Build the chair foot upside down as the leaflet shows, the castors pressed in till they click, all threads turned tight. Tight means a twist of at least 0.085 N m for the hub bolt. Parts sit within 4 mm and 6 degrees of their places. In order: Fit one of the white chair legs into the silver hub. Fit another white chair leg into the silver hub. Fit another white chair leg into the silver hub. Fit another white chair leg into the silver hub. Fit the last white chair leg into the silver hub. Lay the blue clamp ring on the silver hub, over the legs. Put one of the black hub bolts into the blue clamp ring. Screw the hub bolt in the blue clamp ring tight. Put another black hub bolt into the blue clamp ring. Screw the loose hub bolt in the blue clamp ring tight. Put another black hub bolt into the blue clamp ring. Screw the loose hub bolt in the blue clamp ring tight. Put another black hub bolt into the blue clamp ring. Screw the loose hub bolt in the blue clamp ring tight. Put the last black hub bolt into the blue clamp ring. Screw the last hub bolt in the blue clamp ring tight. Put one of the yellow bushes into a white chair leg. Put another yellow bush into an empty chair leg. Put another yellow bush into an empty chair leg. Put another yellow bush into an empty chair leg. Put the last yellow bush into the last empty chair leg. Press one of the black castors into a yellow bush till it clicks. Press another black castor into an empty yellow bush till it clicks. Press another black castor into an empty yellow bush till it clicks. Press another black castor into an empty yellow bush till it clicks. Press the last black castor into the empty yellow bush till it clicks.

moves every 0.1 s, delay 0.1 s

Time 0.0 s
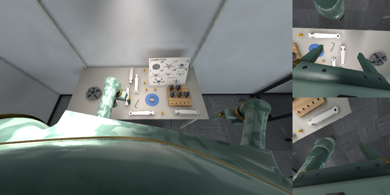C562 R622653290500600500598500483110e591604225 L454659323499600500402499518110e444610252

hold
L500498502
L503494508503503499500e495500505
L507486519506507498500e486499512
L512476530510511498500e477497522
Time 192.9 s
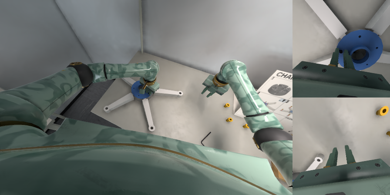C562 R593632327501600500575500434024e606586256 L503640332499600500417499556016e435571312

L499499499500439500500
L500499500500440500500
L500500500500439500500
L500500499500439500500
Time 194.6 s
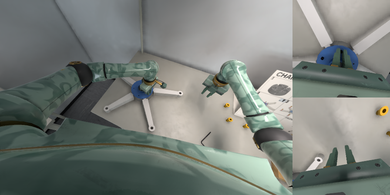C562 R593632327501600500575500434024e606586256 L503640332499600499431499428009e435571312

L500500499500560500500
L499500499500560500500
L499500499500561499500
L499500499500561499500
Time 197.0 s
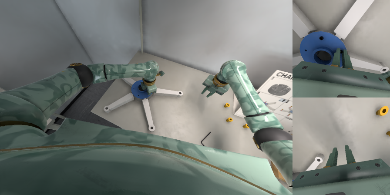C562 R593632327501600500575500434024e606586256 L503640332499600500515500401009e435572312

L500500500500514500510
L500500500500502500507
hold
hold
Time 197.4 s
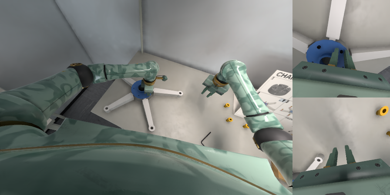C562 R593632327501600500575500434024e606586256 L503640332499600500493500400016e435572312

L500499499500496499500
L500499500500476500500
L500499500500454500500
L500500500500443500500
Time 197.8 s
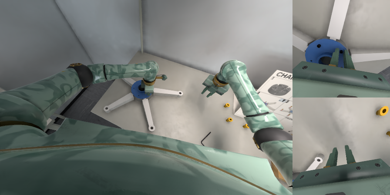C562 R593632327501600500575500434024e606586256 L503640332499600500507500400016e435572312

L499500499500441500500
L499500499500441501500
L500499500500441501500
L500499500500442500500
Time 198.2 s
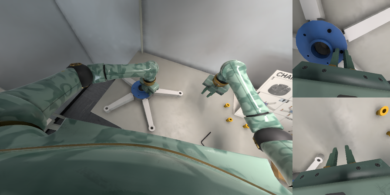C562 R593632327501600500575500434024e606586256 L503640332499600499585501447016e435572312

L500500500500440500500
L500500499500440501500
L500499499500441501500e501503499
L500499500501441501500
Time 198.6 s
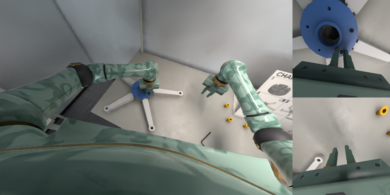C562 R593632327501600500575500434024e606586256 L503640332499600499595501531016e435572312

L499500500500441500500
L500499500500440500500
L500500499500441500500
L500500499500441501500
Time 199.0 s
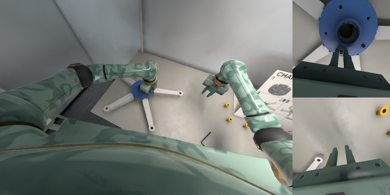C562 R593632327501600500575500434024e606586256 L503640332500600499549501587016e435572312

L500500500500441501500
L500499500500441501500
L500499500500441500500
L500499499500441500500
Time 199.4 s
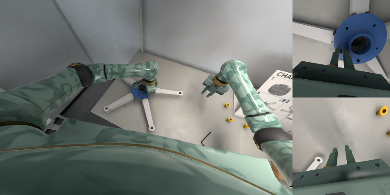C562 R593632327501600500575500434024e606586256 L503640332499600499465500594016e435572312

L500500499500441500500
L500500499500441501500
L499500500500442501500
L500499500500442500500
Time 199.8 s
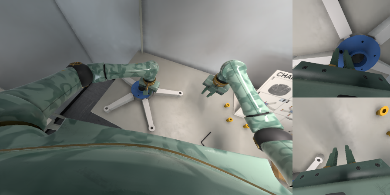C562 R593632327501600500575500434024e606586256 L503640332499600499406499534016e435571312

L500499500501440500500
L500499499501441500500
L500500499500445500500
L500500500500465500500
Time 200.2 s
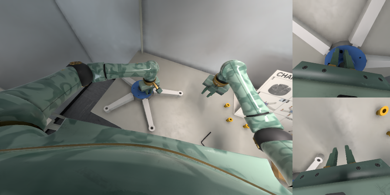C562 R593632327501600500575500434024e606586256 L503640332499600500418499443016e435571312

L500500500500487500500
L500499500500498500500
hold
L500499499500500500485
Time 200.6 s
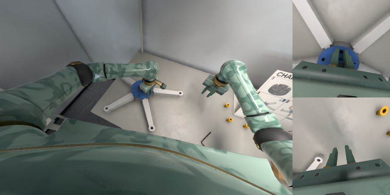C562 R593632327501600500575500434024e606586256 L503640332499600500432499427016e435571312

L500500499
hold
hold
L500500500500504500500
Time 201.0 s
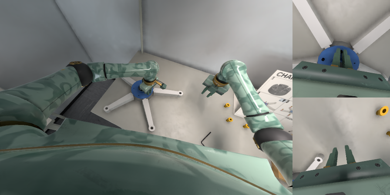C562 R593632327501600500575500434024e606586256 L503639332499600500432499427008e435571312

L500500500500524500500
L500500500500546500500
L499500499500556500500
L499500499500559499500
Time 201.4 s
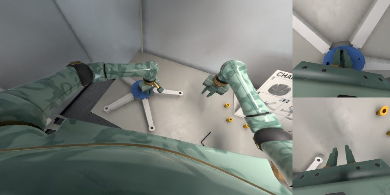C562 R593632326501600500575500434024e606586256 L503639332499600500404499473008e435571312

L499500499499559499500
L499500499500558500500
L499500499500559500500
L499500499500559500500
